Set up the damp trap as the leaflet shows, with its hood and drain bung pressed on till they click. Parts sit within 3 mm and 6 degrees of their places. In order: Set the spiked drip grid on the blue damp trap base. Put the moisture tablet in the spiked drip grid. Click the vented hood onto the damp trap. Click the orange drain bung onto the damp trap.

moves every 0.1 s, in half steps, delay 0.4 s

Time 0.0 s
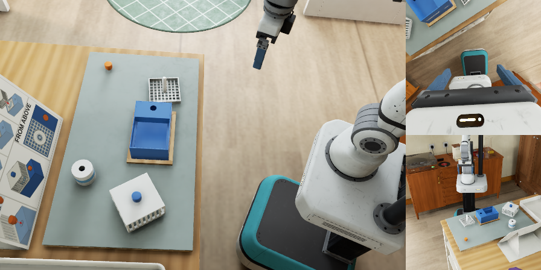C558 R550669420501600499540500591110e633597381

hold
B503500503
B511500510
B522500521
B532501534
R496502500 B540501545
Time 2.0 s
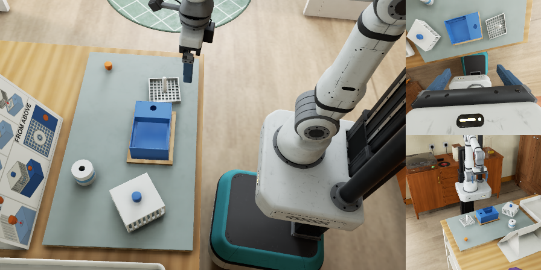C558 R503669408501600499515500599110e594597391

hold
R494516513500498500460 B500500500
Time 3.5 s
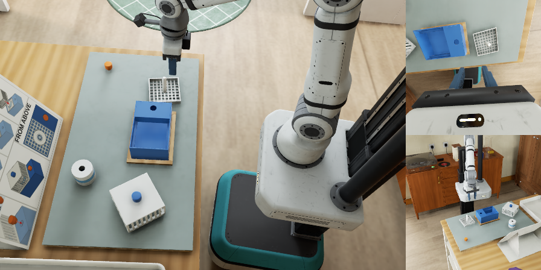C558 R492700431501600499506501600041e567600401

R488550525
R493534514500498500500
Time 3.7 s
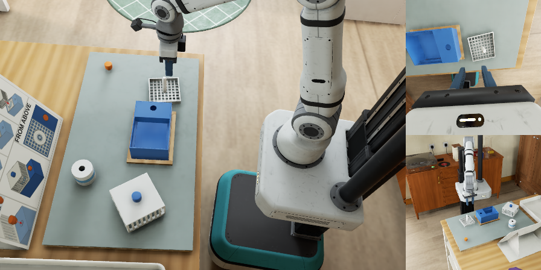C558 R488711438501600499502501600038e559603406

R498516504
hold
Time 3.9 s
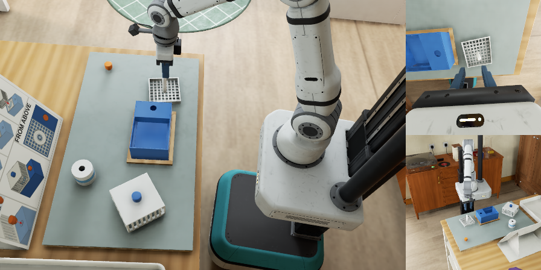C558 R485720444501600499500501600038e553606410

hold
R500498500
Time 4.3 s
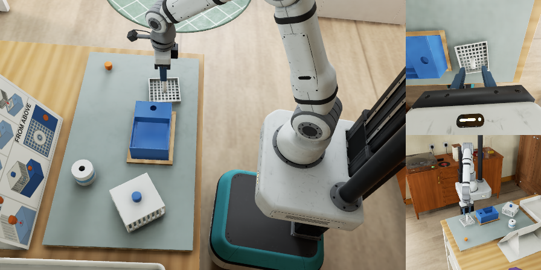C558 R483728447501600499498501600038e547609414

R501534498
R501546498
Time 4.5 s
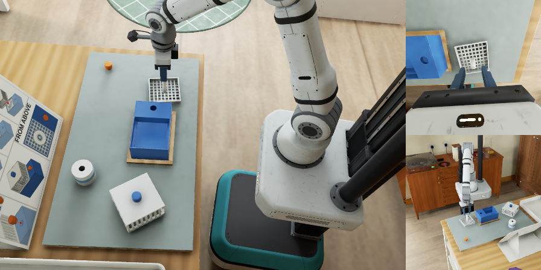C558 R483728447501600499498501600038e547609414

R500546500502500501462
R500534500
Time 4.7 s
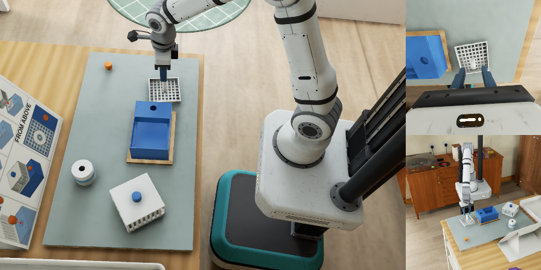C558 R483728447501600499498501600038e547609414

R500520500
hold
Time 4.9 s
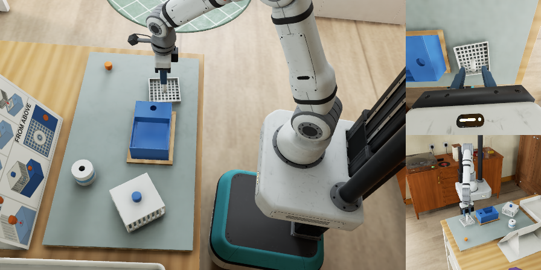C558 R484732447501600499498501600038e545610415

hold
hold
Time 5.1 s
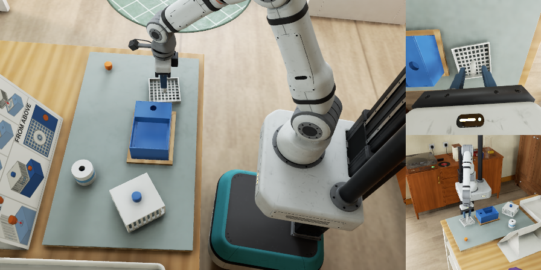C558 R484737447501600500498500600035e543612416

hold
hold
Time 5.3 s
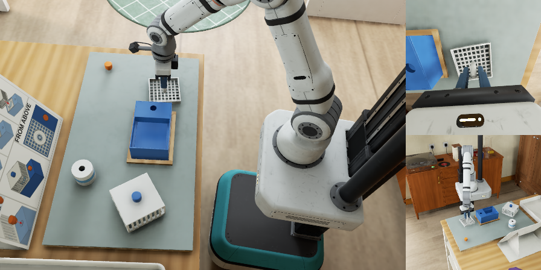C558 R484739447501600500498500600017e542613417

hold
R501476498
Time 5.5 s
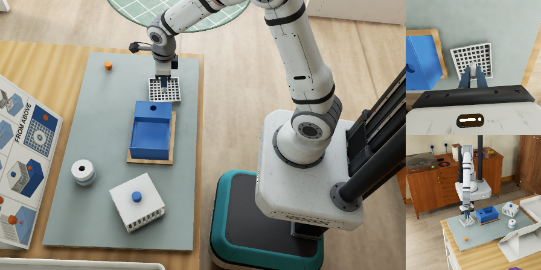C558 R484739447501600500498500600013e541613417

R501448498
R501416498
R500398496
R497398474498502499500
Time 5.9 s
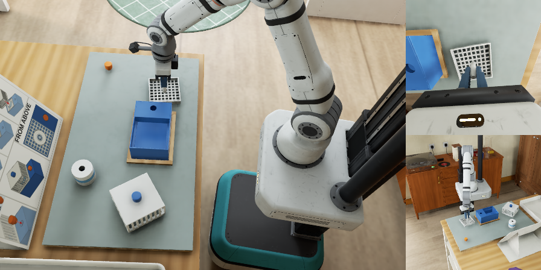C558 R484739447501600500498500600013e542613417

R494410448498504499500
R489434419500506500500
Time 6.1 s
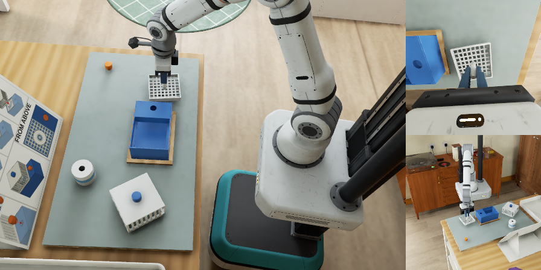C558 R484732447500600500498500600013e544611415

R487456400500508500500
R487472391498508499500
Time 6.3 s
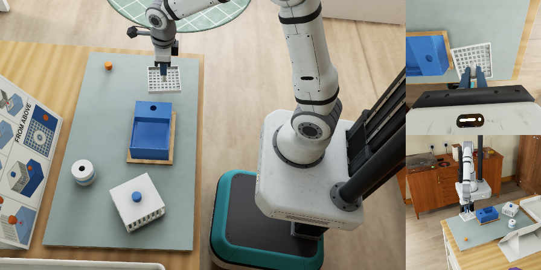C558 R483721446500600500498500600013e550608412

R486480388498506499500
R485490386497506501500
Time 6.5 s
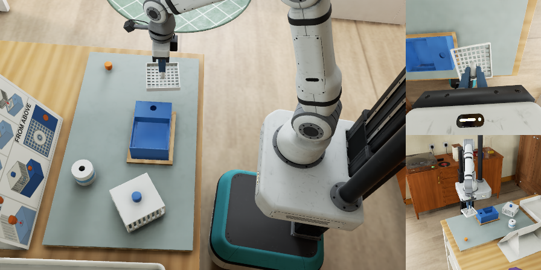C558 R482712439500600500500500600013e554605408

R485498386497508501500
R486508397
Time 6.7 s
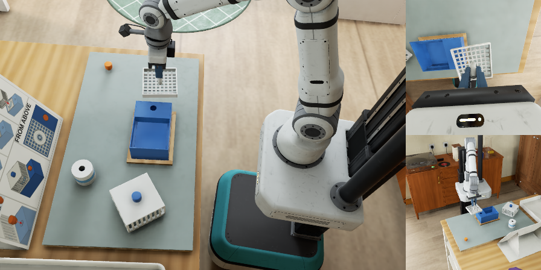C558 R481708428501600500503499600013e557603404

R487516413498506499500
R491522442
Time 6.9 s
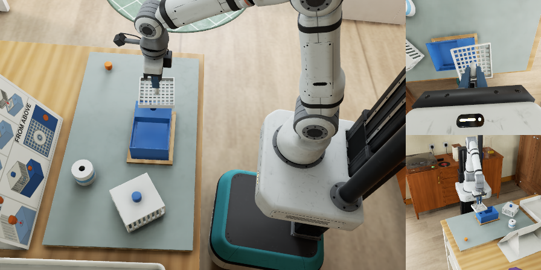C558 R479706417501600500505500600013e559602400

R495524469
R499516488499502502500
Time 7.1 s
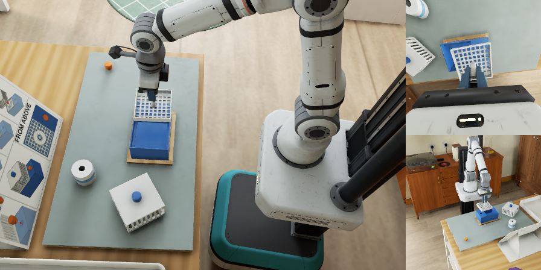C558 R478706405501600500508500600013e559602396

hold
R500500500500500500500
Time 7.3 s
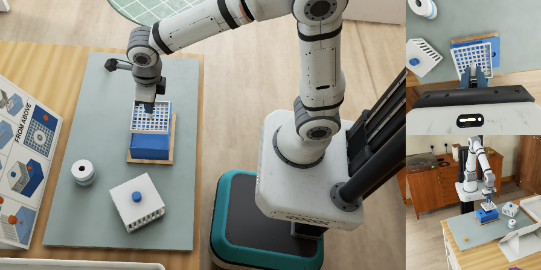C558 R476708397501600500510500600013e557602394

hold
R500502500
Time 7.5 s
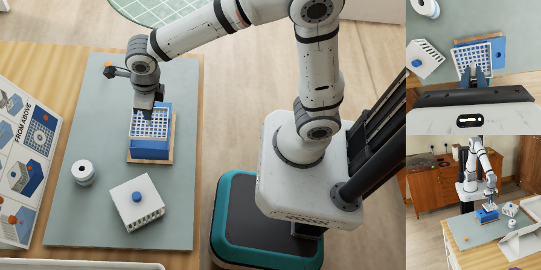C558 R476710394501600500510500600013e556603393

R500516500502500501500
R502532501504500504500
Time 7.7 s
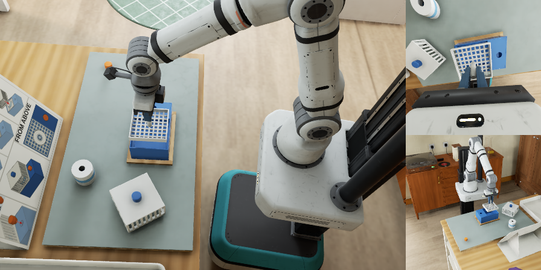C558 R476711394500600500511500599013e556603393

R499538502504500504500
R502532501504500504500
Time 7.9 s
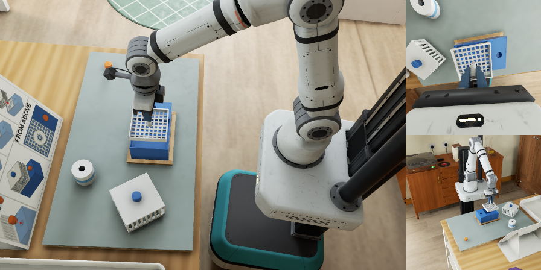C558 R476711394501600500510500599013e555603393

R500522500
R500514500
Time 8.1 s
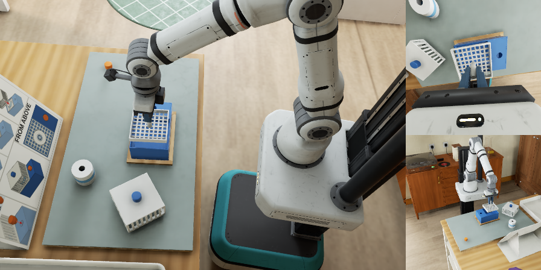C558 R476713394500600500510500599013e555603393

R504508497
R504504496
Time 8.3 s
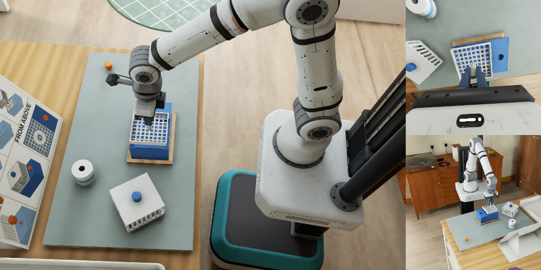C558 R476717394499600502510498599013e554604392

R502502496497500496500
R500506500494500495500
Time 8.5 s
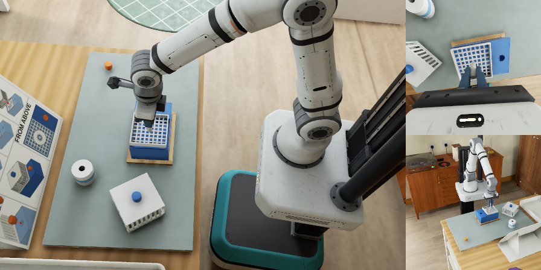C558 R476719394498600503511497599013e553604392

R496518503494500495500
R498528504
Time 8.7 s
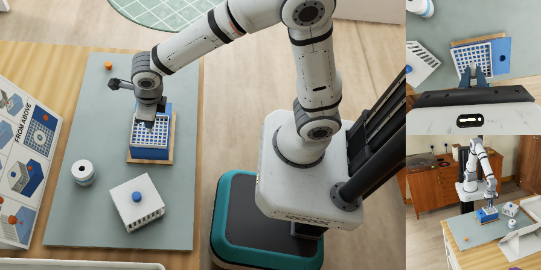C558 R476720394498600503511497599013e552604392

R499526502
R499520502
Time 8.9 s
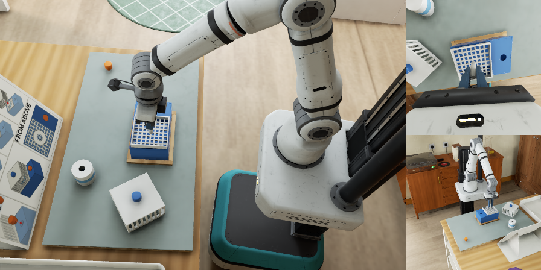C558 R476720394499600502511498599013e552604392

R499510502
hold
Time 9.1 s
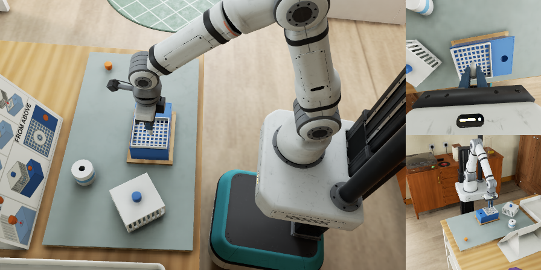C558 R476723394501600500510500599013e550605393

hold
R500502500500500500512
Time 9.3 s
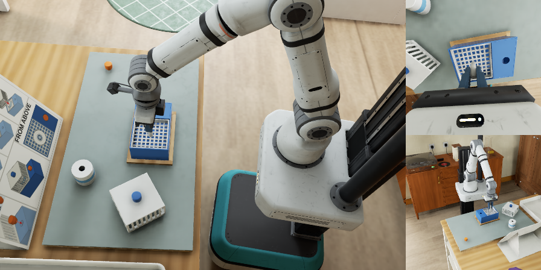C558 R476725394501600500511500599013e548606393

hold
hold
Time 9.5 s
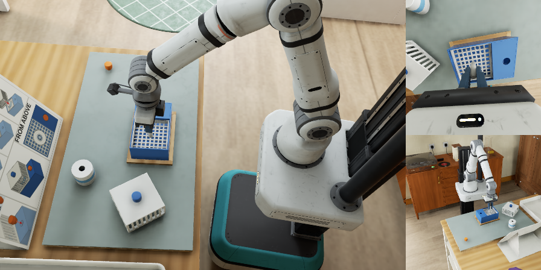C558 R476726394501600500511500599013e547607393

hold
hold
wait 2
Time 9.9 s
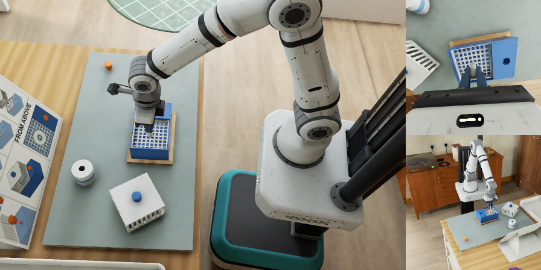C558 R476726394501600500511500599015e547607393

hold
R500474500
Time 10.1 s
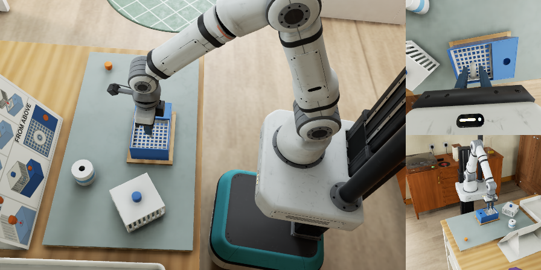C558 R476726394501600500511500599025e547607393

R500448500500500500540
R496418496500498500540
R486412488500496500540
R452440470500494500540
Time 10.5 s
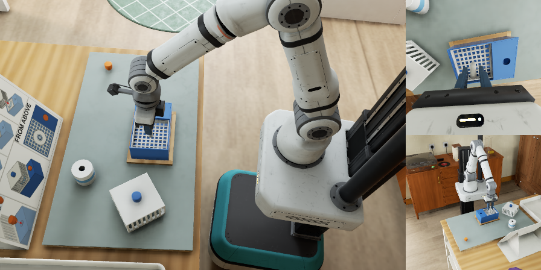C558 R476726394501600500511500599025e547607393

R424484451500492500540
R405520440501490498500
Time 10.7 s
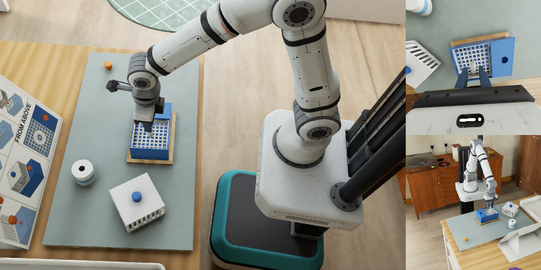C558 R476721394501600500511500599025e550605393

R407534441500488500500
R410542442499488502500
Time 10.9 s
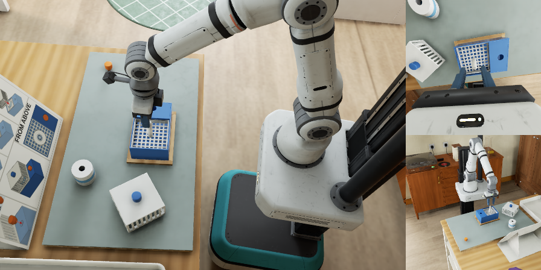C558 R474712393501600500509500600040e554604393

R412550443499490502500
R414556444500490500500
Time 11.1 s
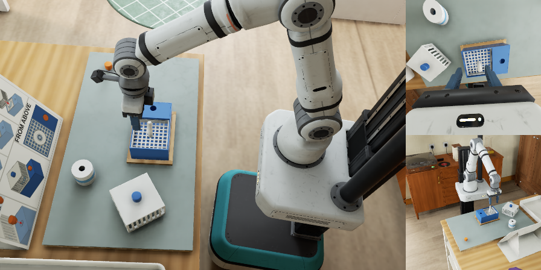C558 R467709389501600500506500600058e549606391

R417560448500488500500
R427560453499490502500
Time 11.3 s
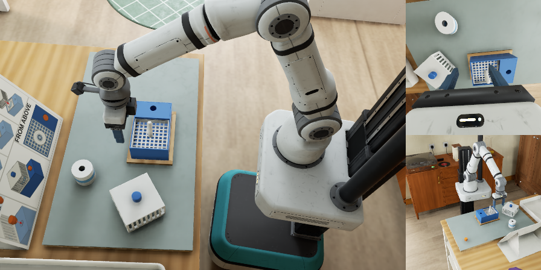C558 R457712383501600500502500600076e539611388

R441558462499492502500
R462546477499494502500
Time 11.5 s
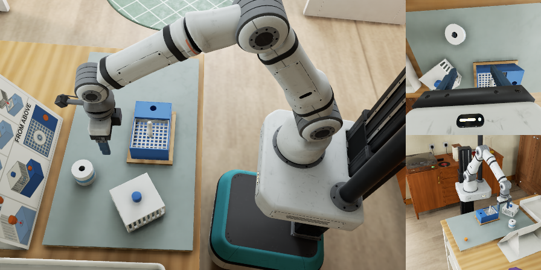C558 R448717377501600500499500600080e531617386

R479532488499496502500
R494516495
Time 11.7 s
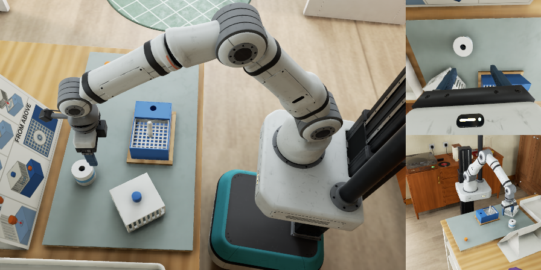C558 R439723372502600500494500600080e522624383

hold
R500502500
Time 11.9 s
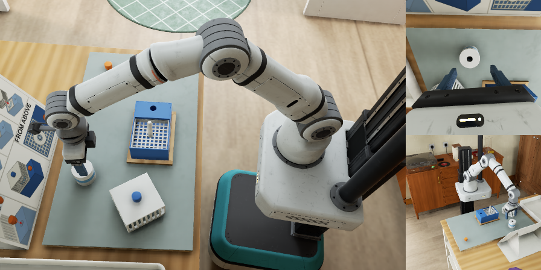C558 R433730367502600500492500600080e516631380

hold
R500502500
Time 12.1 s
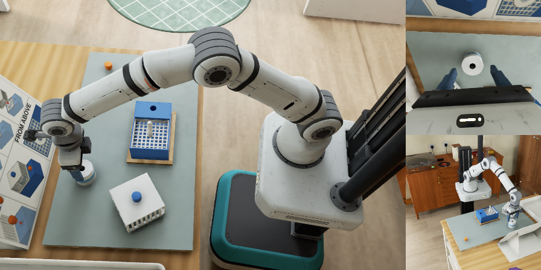C558 R430733366501600500490500599080e513634380

R502514501500498500500
R502530501
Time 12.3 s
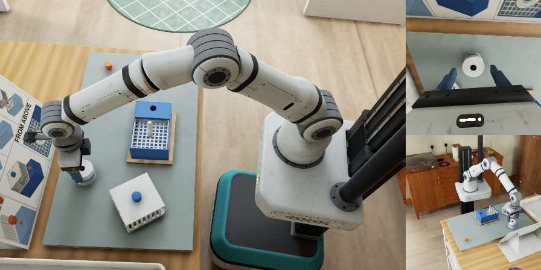C558 R430734366501600500490500599080e513634379

R500542500
R500542500499500502460
